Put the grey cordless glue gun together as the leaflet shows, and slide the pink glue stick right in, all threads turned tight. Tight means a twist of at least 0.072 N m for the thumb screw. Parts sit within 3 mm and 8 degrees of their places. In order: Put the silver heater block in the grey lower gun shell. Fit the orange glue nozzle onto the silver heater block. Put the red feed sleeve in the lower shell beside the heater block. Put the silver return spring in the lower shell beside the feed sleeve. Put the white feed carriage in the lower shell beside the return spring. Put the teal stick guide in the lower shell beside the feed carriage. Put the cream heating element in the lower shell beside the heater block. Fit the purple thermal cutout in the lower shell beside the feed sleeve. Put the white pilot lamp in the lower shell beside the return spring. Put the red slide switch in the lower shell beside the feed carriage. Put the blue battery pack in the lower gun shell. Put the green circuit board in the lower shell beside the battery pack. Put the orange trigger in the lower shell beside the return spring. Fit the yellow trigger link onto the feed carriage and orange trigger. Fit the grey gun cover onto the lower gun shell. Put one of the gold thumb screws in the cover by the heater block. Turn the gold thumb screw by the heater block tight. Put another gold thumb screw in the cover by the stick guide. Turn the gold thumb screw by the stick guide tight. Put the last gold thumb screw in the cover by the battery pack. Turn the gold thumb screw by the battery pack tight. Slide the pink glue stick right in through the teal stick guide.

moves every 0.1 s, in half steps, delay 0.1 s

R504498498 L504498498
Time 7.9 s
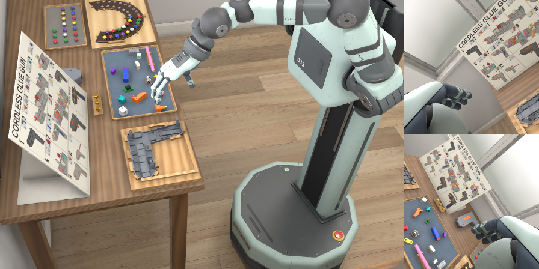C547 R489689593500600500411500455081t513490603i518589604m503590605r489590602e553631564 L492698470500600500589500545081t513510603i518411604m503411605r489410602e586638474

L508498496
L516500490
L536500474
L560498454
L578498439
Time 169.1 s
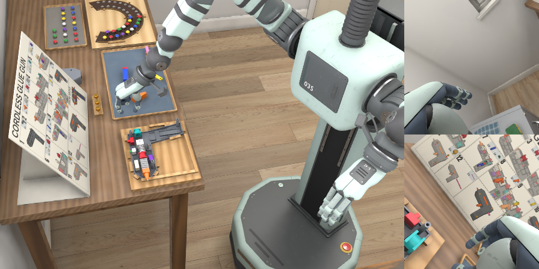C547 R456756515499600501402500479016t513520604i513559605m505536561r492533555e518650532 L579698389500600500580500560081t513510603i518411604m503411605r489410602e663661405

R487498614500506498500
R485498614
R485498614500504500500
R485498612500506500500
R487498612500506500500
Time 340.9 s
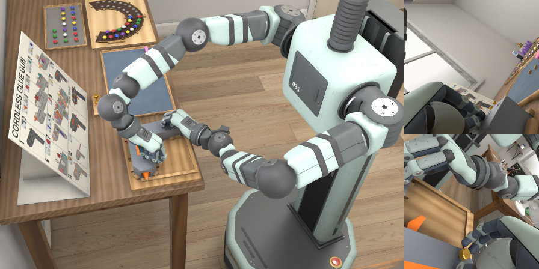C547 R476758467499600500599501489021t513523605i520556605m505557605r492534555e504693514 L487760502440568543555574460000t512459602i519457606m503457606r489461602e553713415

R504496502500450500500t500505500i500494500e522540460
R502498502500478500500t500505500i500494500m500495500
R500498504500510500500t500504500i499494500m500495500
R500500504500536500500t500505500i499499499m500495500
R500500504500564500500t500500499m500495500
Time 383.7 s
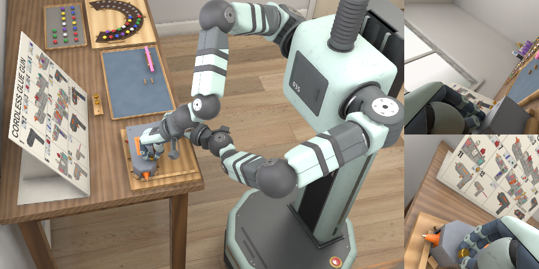C547 R477758468501600501406501535003t510531603i520549605m505545604r491536547e518668505 L487760502440568543555574460000t512459602i519457606m503457606r489460603e553713415

R498498498498518502500
hold
Rm499494497
hold
R500500500500500500500i500484493m500497498
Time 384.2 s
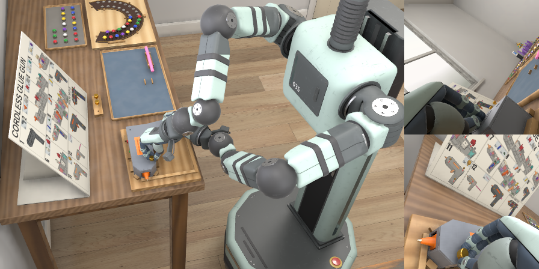C547 R477758468501600500411500545002t510531603i517550606m505542603r491536547e519670502 L487760502440568543555574460000t512459602i519457606m503457606r489460603e553713415

hold
Ri498483492m500499500
Ri496482492
Rt513522489i497482492m500496498
hold
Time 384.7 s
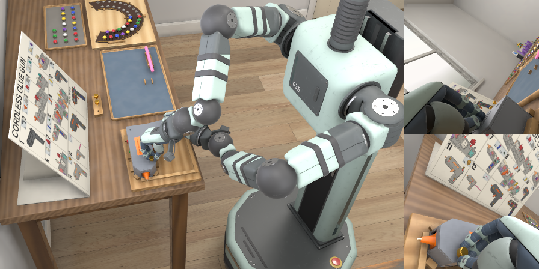C547 R478758468501600501411500545001t512532603i522550606m505541602r491536547e519670502 L487760502440568543555574460000t512459602i519457606m503457606r489460603e553713415

hold
Ri492483491
Rt509515494i493487495m500499499
Rt502504499i498497499m500499500
Rt501500500i501500500m500501500
Rt501500500i502500500
Rt502500500i501501500m500502500
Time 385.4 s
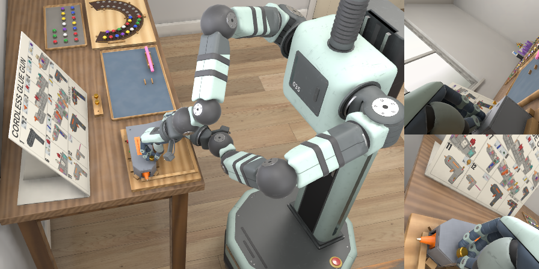C547 R477758468501600501411500545001t511530604i524550605m505539601r491536547e519670502 L487760502440568543555574460000t512459602i519457606m503457606r489460603e553713415

Rt502500500
Rt502497500i501504500m500505501
Rt502492500i500508500m501514503r500499503
Rt501489500i498512499m501522504r500499504
Rt500493500i495511499m500524504r500499504
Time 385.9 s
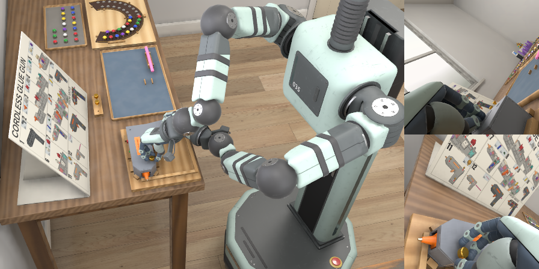C547 R477758468501600500411500545014t513525604i525555605m505547602r491535549e519670502 L487760502440568543555574460000t512459602i519457606m503456606r489460603e553713415

Ri496503500m499513502r500499505
Ri498498501m499501501
R500498502m500495500r500499503
R498492500
R496482498r500500501
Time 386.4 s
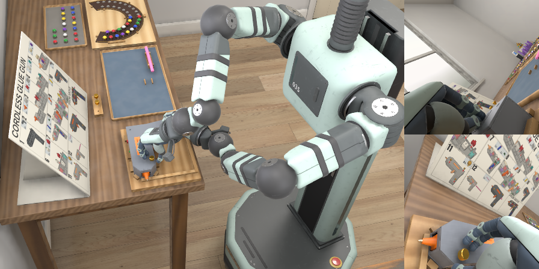C547 R477758468501600501411500545028t513519604i520560606m505561605r491534555e519670502 L487760502440568543555574460000t512459602i519457606m503457606r489460603e553713415

R498466500
R502456502
R508456506e516466508
R512468508e520468504
R512484508e514480502
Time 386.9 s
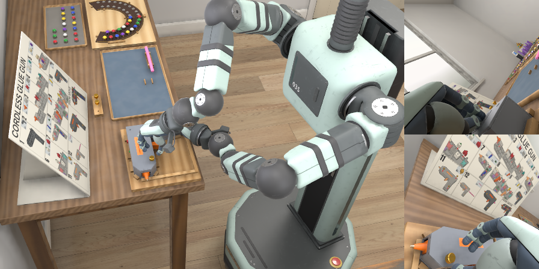C547 R478749468501600500411500545027t513519604i520559606m505559605r491534555e521665503 L487760502440568543555574460000t512459602i519457606m503457606r489460603e553713415

R510496504
R504500502
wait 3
Rt500496501i499506501m500495497
Rt500486502i497516501m499483486
Rt500476501i497525500m499480472
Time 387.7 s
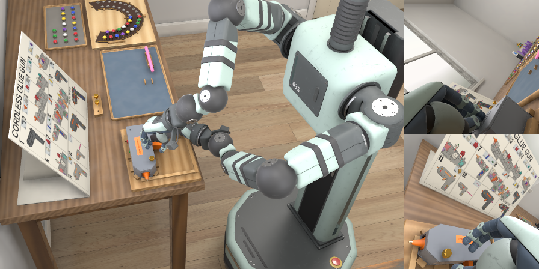C547 R479748468501600500411500545028t513519604i520561606m505558604r491534555e523662504 L487760502440568543555574460000t512459602i519457606m503456606r489460603e553713415

Rt500475498i494523497m500484466
Ri495514497m501493476
Ri496505498m501499487
Rm500500493
Rm500500496 Lt501501500i499506498
